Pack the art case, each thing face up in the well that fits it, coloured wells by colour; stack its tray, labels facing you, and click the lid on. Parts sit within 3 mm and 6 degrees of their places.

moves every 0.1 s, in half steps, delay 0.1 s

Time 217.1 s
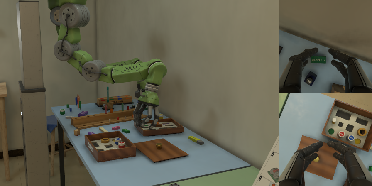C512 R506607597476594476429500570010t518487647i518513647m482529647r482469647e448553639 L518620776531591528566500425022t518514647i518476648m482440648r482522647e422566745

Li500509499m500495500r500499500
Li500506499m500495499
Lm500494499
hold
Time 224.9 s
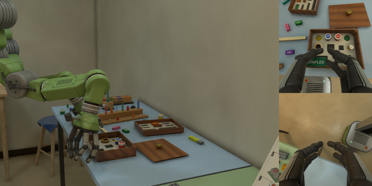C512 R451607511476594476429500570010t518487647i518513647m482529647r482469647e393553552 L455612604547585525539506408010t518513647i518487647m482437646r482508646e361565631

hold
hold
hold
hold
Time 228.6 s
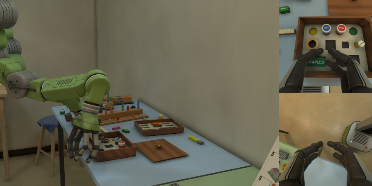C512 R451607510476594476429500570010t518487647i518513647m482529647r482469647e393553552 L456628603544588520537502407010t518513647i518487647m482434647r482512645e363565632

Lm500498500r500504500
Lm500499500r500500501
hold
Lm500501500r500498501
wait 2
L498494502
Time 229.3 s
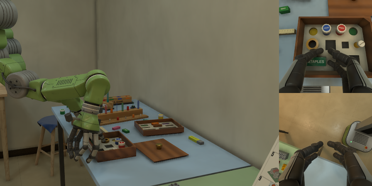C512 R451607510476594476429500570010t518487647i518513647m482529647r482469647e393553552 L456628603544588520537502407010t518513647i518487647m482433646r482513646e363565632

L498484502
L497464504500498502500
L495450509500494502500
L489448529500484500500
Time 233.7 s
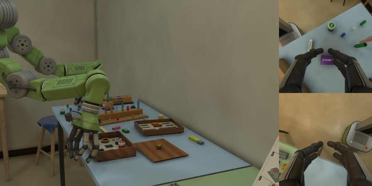C512 R451607510476594476429500570010t518487647i518513647m482529647r482469647e393553552 L411620736459591508518500598010t518513647i518487647m482455650r482533650e376554685

Lm500508498r500518499
Lm500507498r500518498
Lm500506498r500516498
Lr500512498
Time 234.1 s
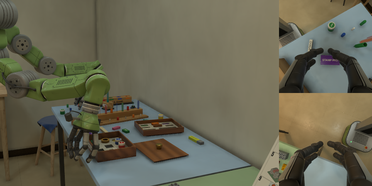C512 R451607510476594476429500570010t518487647i518513647m482529647r482469647e393553552 L411620736459591508518500598010t518513647i518487647m482467647r482558649e376554685

Lr500509499
Lr500507499
L498500498r500507499
L499506496r500506499
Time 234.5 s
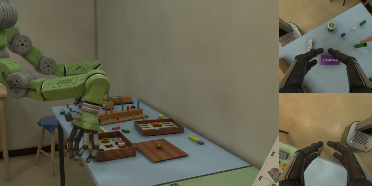C512 R451607510476594476429500570010t518487647i518513647m482529647r482469647e393553552 L411620736459591508518500598010t518513647i518487647m482469647r482567648e376554685

L499516496r500506499
L499536494500502500500r500506499
L499550492r500504499
L499542494
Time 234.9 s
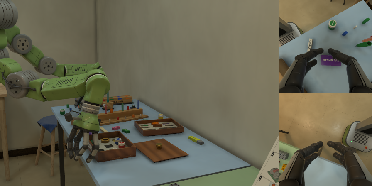C512 R451607510476594476429500570010t518487647i518513647m482529647r482469647e393553552 L411626735458590508519500598010t518513647i518487647m482469647r482576646e377553685

L498524498
L498510500
hold
hold
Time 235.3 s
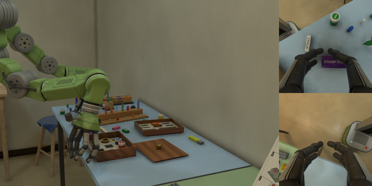C512 R451607510476594476429500570010t518487647i518513647m482529647r482469647e393553552 L412631734458591508519500598010t518513647i518487647m482469647r482576646e378553685

hold
Lm500510500r500499499
Lr500498500
Lm500510500r500497500
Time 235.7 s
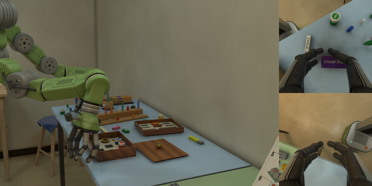C512 R451607510476594476429500570010t518487647i518513647m482529647r482469647e393553552 L412631735458591508519500598010t518513647i518487647m482475647r482575646e378553685

Lm500509500r500495501
Lm500506500r500495501
Lr500494501
Lr500494501
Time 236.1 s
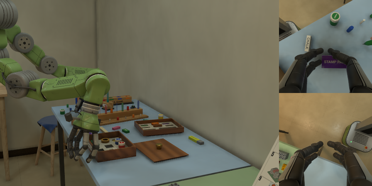C512 R451607510476594476429500570010t518487647i518513647m482529647r482469647e393553552 L412631735458591508519500598010t518513647i518487647m482482647r482570647e378553685

Lm500503499
Lm500505499r500494501
Lm500507498r500493501
Lm500509497
Lm500511496
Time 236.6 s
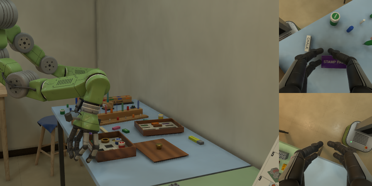C512 R451607510476594476429500570010t518487647i518513647m482529647r482469647e393553552 L412631735458591508519500598010t518513647i518487647m482482647r482568646e378553685

L498496498m500512495
L497492491500504500500
L499482478500512500500
L502462446500526502500
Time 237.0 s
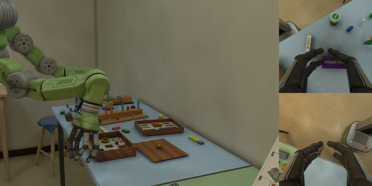C512 R451607511476594476429500570010t518487647i518513647m482529647r482469647e393553552 L412630733459591510523500597010t518513647i518487647m482485646r482570645e376555683

L505442414500540502500
L508438386500552502500
L512448370499560504500
L517468365499562504500
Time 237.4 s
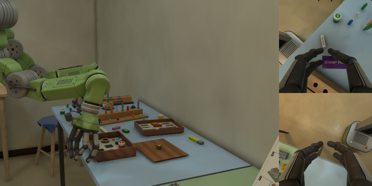C512 R451607510476594476429500570010t518487647i518513647m482529647r482469647e393553552 L414618711464590524556500583010t518513647i518487647m482485646r482570645e365564666

L521486368499564504500
L524496372499564504500e470518447
L526500372499564504500e475516454
L530502373501564504500e482510459
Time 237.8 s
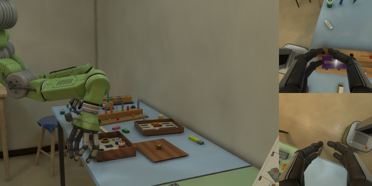C512 R451607510476594476429500570010t518487647i518513647m482529647r482469647e393554552 L421616680479589541590501543010t518513647i518487647m482485646r482570645e357568653

L532500373502564502500
L534500374500564502500
L536500376500564502500
L541500377500564500500
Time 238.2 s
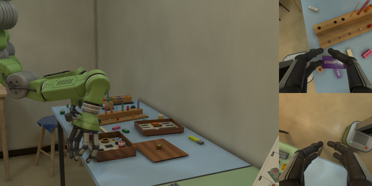C512 R451607510476594476429500570010t518487647i518513647m482529647r482469647e393554552 L428616657496588547600502503010t518513647i518487647m482485646r482570645e356569646

L543500379500564500500
L547500380500564500500
L551500380500564500500
L553500383500566500500
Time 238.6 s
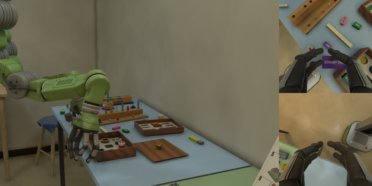C512 R451607510476594476429500570010t518487647i518513647m482529647r482469647e393554552 L439616631517587545591504458010t518513647i518487647m482485646r482570645e359567638

L555498383500566498500
L559498384500566498500
L562498388500564498500
L558498400498558498500
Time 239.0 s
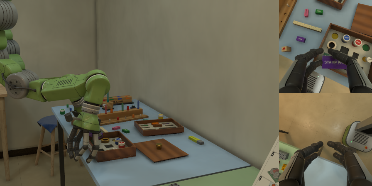C512 R451607510476594476429500570010t518487647i518513647m482529647r482469647e393554552 L454616604538587532558505418010t518513647i518487647m482485646r482570645e366563629

L550498415498550498500
L533498444498534498500
L516498472498518498500
L505500491
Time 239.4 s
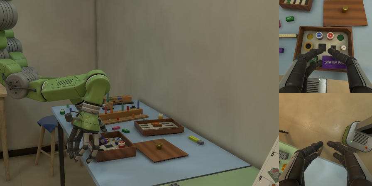C512 R451607510476594476429500570010t518487647i518513647m482529647r482469647e393554552 L460616594544586524540505408010t518513647i518487647m482485646r482570645e370560624

L501498496
L500498500498502500500
hold
L498498500
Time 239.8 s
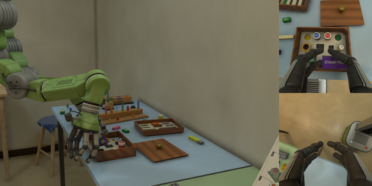C512 R451607510476594476429500570010t518487647i518513647m482529647r482469647e393554552 L461616593545587523538504408010t518513647i518487647m482485646r482570645e370560624

hold
L498498502
L498502502
L498508502
L497520504
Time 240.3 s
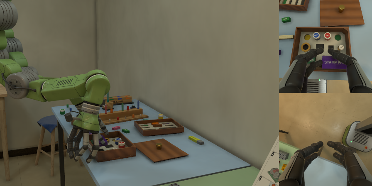C512 R451607510476594476429500570010t518487647i518513647m482529647r482469647e393554552 L461617593545586523538504408010t518513647i518487647m482485646r482570645e370560624

L497532504
L497538504
L498536502
L498526502500502498500
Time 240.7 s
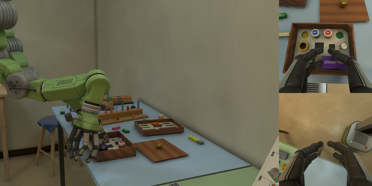C512 R451607510476594476429500570010t518487647i518513647m482529647r482469647e393554552 L461625593545587523539504408010t518513647i518487647m482485646r482570645e371560624

L498514500
L496504497
L494500497
L494500497
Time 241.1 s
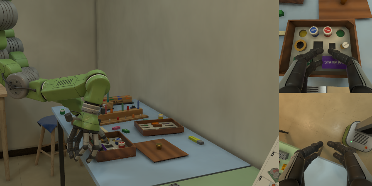C512 R451607510476594476429500570010t518487647i518513647m482529647r482469647e393554552 L461627593546586523538504408010t518513647i518487647m482485646r482570645e370560624

L497500495
L498500498498500502500
L498502500495500503500m500499501
L500504502495500505500m500499502
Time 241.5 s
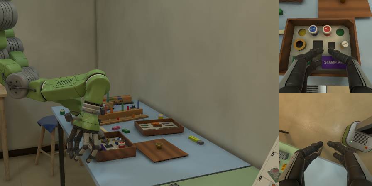C512 R451607510476594476429500570010t518487647i518513647m482529647r482469647e393554552 L461627592544587521538503407010t518513647i518487647m482483646r482569645e371560624

L501504504495500505500
Lm500503501
Lm500507499
Lm500510497
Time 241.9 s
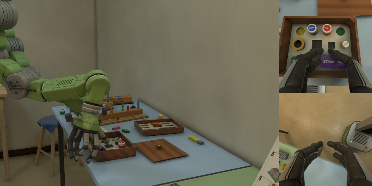C512 R451607510476594476429500570010t518487647i518513647m482529647r482469647e393554552 L461628593542589520538502407010t518513647i518487647m482481649r482567646e372559624

hold
hold
Lm500502498
L498494502m500502497
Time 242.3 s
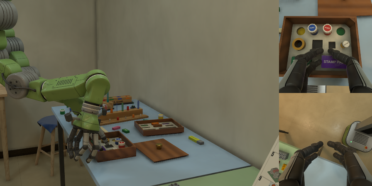C512 R451607510476594476429500570010t518487647i518513647m482529647r482469647e393554552 L461628593542589520538502407010t518513647i518487647m482482648r482568646e372559624

L498488502
L498484502m500505497
L498482502m500507497
L498484502m500510497
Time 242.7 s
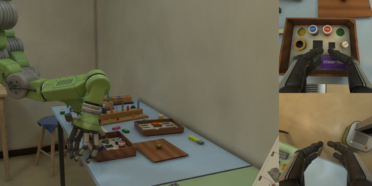C512 R451607510476594476429500570010t518487647i518513647m482529647r482469647e393554552 L461626593542589519538502407010t518513647i518487647m482481646r482568646e371560624

L498490500
L498496500
hold
L498498502
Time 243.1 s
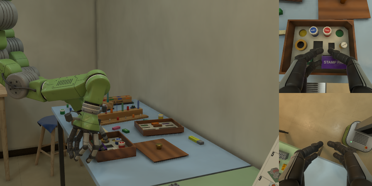C512 R451607510476594476429500570010t518487647i518513647m482529647r482469647e393554552 L461625593542589520538502407010t518513647i518487647m482483646r482569646e371560624

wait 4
L498498502
hold
hold
L497502504502496500500
L497506504506494501500
L498508502
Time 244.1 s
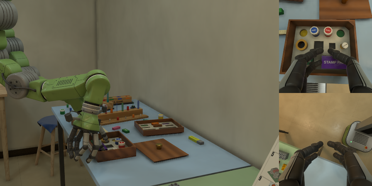C512 R451607510476594476429500570010t518487647i518513647m482529647r482469647e393554552 L461626593541588523540505409010t518513647i518487647m482483646r482569646e372559623

L498508502
L496504499
L494500497
L495498495
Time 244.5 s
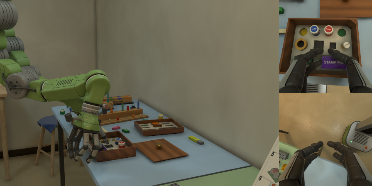C512 R451607510476594476429500570010t518487647i518513647m482529647r482469647e393554552 L461627593541588523540505409010t518513647i518487647m482483646r482569646e372558623

hold
L498502500498500502500
L498504502495500505500
L499504504495500505500
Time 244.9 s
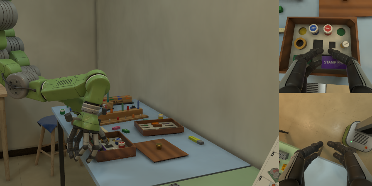C512 R451607510476594476429500570010t518487647i518513647m482529647r482469647e393554552 L461627593540589522540504408010t518513647i518487647m482483646r482569646e373558623

L499504504495500505500
L497502504
hold
hold
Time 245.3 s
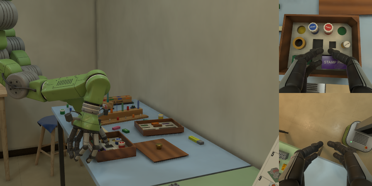C512 R451607510476594476429500570010t518487647i518513647m482529647r482469647e393554552 L461628593538591520540503408010t518513647i518487647m482483646r482569645e374558623

hold
L498490502
L499482504
L499484504509502491500
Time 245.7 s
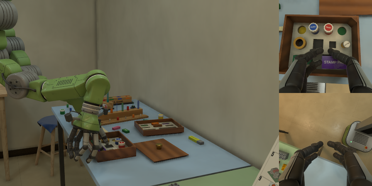C512 R451607510476594476429500570010t518487647i518513647m482529647r482469647e393554552 L461626593538591520540503408010t518513647i518487647m482483646r482569645e374558624

L498494502516504486500
L496502499512502490500
L498504500
L498506500
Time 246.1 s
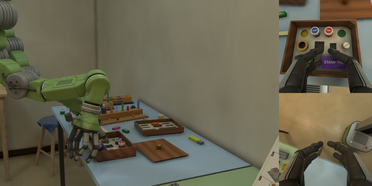C512 R451607510476594476429500570010t518487647i518513647m482529647r482469647e393554552 L461626594544586526539508408010t518513647i518487647m482483646r482569645e372558622

hold
L498502502
hold
L496500499
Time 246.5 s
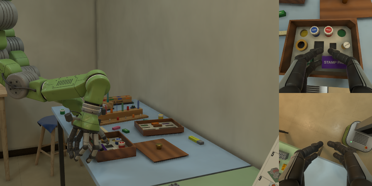C512 R451607510476594476429500570010t518487647i518513647m482529647r482469647e393554552 L461627593544586526539508408010t518513647i518487647m482483646r482569645e372558622

L496500497
L495500495
hold
L498502500498500502500
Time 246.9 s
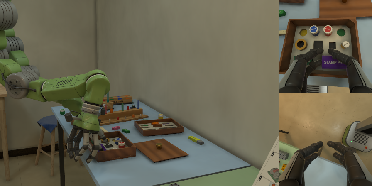C512 R451607510476594476429500570010t518487647i518513647m482529647r482469647e393554552 L461627593544586526539508408010t518513647i518487647m482483646r482569645e372558622

L500502502495500503500
L499502504495500503500
L499502504495500503500
hold
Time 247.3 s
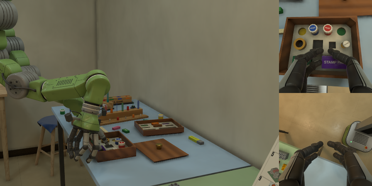C512 R451607510476594476429500570010t518487647i518513647m482529647r482469647e393554552 L461628593541588523539506408010t518513647i518487647m482483646r482569645e373558622

hold
hold
Lm500491500r500501501
Lm500492499r500499502
Lm500493498r500497503
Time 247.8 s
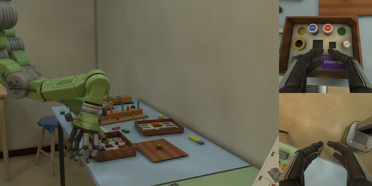C512 R451607510476594476429500570010t518487647i518513647m482529647r482469647e393554552 L461628593541588523539506408010t518513647i518487647m482479645r482570646e373558622

L498500502m500495500r500502501
Lm500499501r500504499
Lm500501501r500507497
Lr500507496
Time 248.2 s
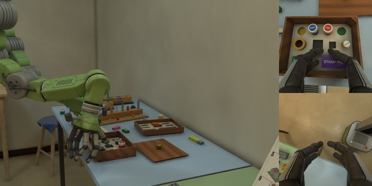C512 R451607510476594476429500570010t518487647i518513647m482529647r482469647e393554552 L461629593541588523539505408010t518513647i518487647m482475645r482573646e373558623

Lr500506496
Lm500501501r500500499
Lr500497502
hold
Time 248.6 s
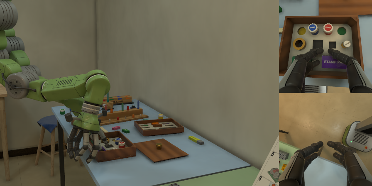C512 R451607510476594476429500570010t518487647i518513647m482529647r482469647e393554552 L461629593541588523539506408010t518513647i518487647m482477646r482576645e373558622

Lr500498503
Ri500501500
Rt500491503i500509503m500507502r500494502 Lr500499501
Rt500472506i500529506m500521503r500480503 L498498502r500498501
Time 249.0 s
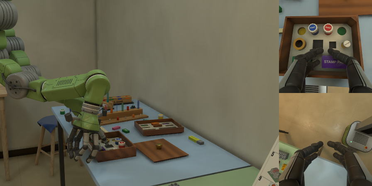C512 R451607510476594476429500570013t518485647i518515647m482531647r482468647e393554552 L461629593541588523539506408010t518513647i518487647m482477646r482575646e373558622

Rt500456504i500548503m500535502r500467502
Rt500452497i500550497m500536498r500465498
Ri500535494m500525496r500476496 Lr500498500
Rt500481495i500518495
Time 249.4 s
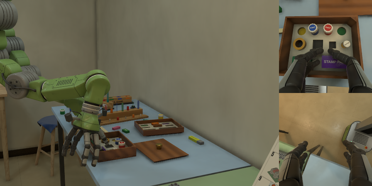C512 R451607510476594476429500570119t518433649i518567649m482569648r482431648e393554552 L461629593541588523539506408010t518513647i518487647m482477646r482574647e373558622

Lr500499499
hold
Rt500506500i500498500m500498500r500503500 L498498502r500501499
Rt500513500i500492500m500492500r500509500 L498494502r500501500
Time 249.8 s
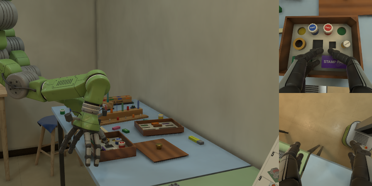C512 R451607510476594476429500570126t518426647i518573647m482573647r482427647e393554552 L461629593541588523539506408010t518513647i518487647m482477646r482573646e373558622

Rt500512500i500489500m500488500r500512500 L498484502r500501501
R497498508500498500500t500509500i500490500m500489500r500511500 L497464504
R497498520500496498500t500506500i500490500m500489500r500511500 L495444509500498500500
R499498546502490498500t500505500i500490500m500489500r500511500 L489424531500492500500
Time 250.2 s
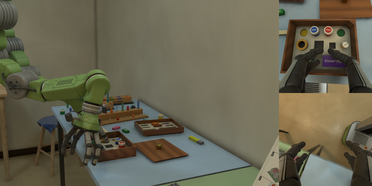C512 R451607512477594476428500569103t518441647i518560647m482559647r482442647e392554553 L461622594541588523539506408010t518513647i518487647m482477646r482575647e372559624

R498498575505482497500t500505500i500490500m500489500r500511500 L481414556500486500500
R498498601505476495500t500506500i500490500m500489500r500511499 L475412585500480500500
R500498617507474495500t500507499i500490498m500489495r500512494 L469416607500474500500
R501498624507472497500t500508499i500490494m500489491r500512489 L465430618502470502500
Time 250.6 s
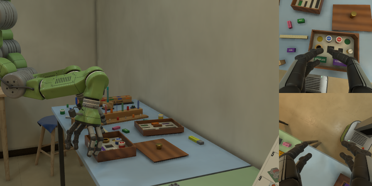C512 R451607532484596475418501557083t518448647i518547647m482545646r482456645e385554558 L456604610538588527551504414010t518513647i518487647m482477646r482574647e366562632

R501500624509472497500t500508499i500488489m500488485r500513485 L465448620502470502500
R503500622509472497500t500509496i500487486m500489488r500511490 L465470620502470500500
R503500622509472495500t500509492i500489489m500489492r500510494 L465486622502470500500
R501500624509472497500t500509489i500490494m500491497r500503498 L464496624504468503500
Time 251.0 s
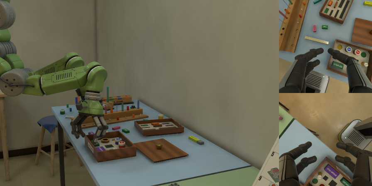C512 R452607558491597477408501538055t518460643i518531633m482530631r482471631e381553562 L448596636531589534568504427010t518513647i518487647m482477646r482574647e360564641

R501498626510472498500t500511488i500498498m500496499r500504499 L464500624502468502500
R503498626510472498500t500510492i500496500m500497500r500503500 L462500624502470500500
R501500624510472498500t500508496i500497500 L463500622502470500500
R503498624510470500500t500506499 L463500622502470500500
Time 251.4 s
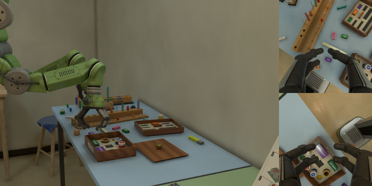C512 R453607588498598482401500515036t518473631i518525631m482524630r482476630e384553566 L440596665521589541584505446010t518513647i518487647m482477646r482574647e355566648

R503498624510470500500t500496503i500496499m500496499r500504499 L465500622502470500500
R503498624510472500500t500502500i500499500m500499500r500501500 L465500622502470500500
R501500622510472500500 L465500622502470500500
R503500624510472500500m500502501 L465500620502470500500
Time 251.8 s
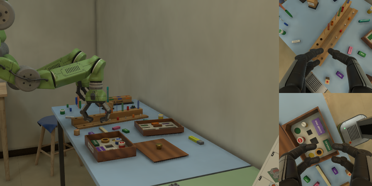C512 R454607611501599487400500496033t518474632i518523631m482522630r482477630e390551575 L433596688513589544593505463010t518513647i518487647m482477646r482574647e353566654

R503500624510470502500r500499500 L466500616502470500500
R503510624510470502500m500501500 L467500606502474502500
R503524622510472502500 L474498589502478500500
R504544620510472502500 L483498556502486500500
